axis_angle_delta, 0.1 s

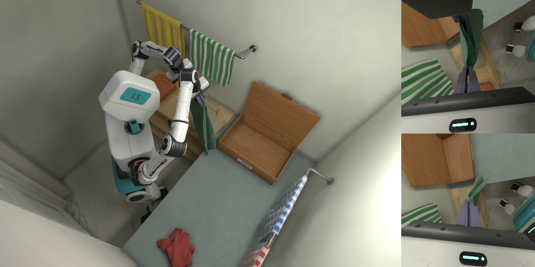R 434 3 1321, 33 9 -94, -90 -26 -34, 4. L 397 138 1319, 32 9 -94, -91 -26 -33, 5. Base. Camera 139 -710 2303, 20 47 -86, 95 -31 5

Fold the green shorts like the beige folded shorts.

right position: -0.1 0.0 0.1; rotation: 0.10 -0.72 0.68 0.2; gripper: 0.1
left position: -0.1 0.0 0.1; rotation: 0.32 -0.52 0.79 0.2; gripper: 0.0
base: 0.5 0.1 6.8
